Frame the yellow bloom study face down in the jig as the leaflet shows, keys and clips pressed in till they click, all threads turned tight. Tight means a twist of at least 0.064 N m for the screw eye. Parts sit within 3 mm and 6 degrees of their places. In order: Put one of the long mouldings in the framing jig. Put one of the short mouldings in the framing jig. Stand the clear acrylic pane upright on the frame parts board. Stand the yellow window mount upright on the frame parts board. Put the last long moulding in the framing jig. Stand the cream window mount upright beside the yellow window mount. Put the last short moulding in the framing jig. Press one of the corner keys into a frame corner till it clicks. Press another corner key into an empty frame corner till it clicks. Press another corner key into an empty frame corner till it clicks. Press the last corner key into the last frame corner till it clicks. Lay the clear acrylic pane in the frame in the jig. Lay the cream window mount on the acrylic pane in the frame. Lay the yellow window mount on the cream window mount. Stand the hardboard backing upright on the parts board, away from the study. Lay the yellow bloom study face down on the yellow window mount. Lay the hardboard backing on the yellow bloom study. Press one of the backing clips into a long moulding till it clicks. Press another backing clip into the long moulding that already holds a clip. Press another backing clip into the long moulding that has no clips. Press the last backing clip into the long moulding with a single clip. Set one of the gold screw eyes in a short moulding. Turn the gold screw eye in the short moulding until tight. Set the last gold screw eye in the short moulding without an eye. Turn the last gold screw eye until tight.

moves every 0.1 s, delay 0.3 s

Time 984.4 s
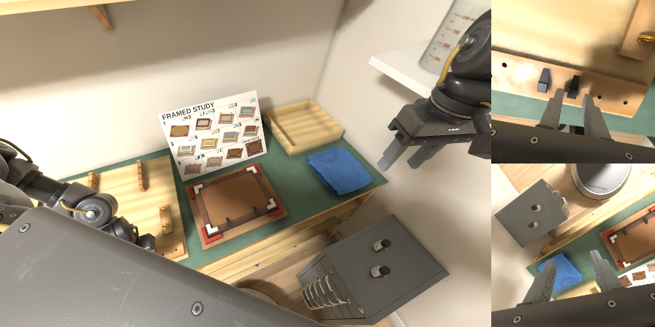C552 R575580310500600500400500492051e617494266 L419684291500600500593500536028e368577311 E520552

hold
hold
L500500500500501500472
hold
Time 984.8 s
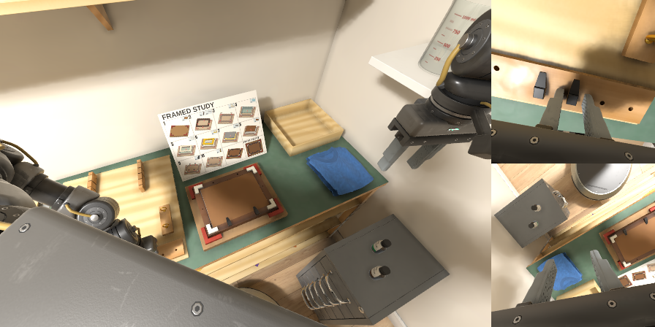C552 R575580309500600500400500492051e617494266 L419688291500600500593500536028e369579311 E520552

hold
hold
hold
hold
hold
